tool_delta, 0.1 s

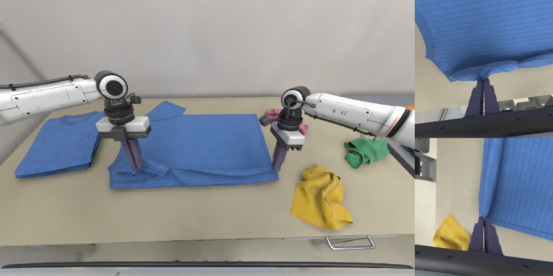R 257 506 283, 1 94 -33, -1 33 94, 4. L -235 448 261, 0 96 -29, 100 1 2, 4. Base. Head 0 50. Camera 1368, 0 77 64, 100 0 0

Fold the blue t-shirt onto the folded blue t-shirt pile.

R500518499507500500496 L534501503500499500497 B500500500
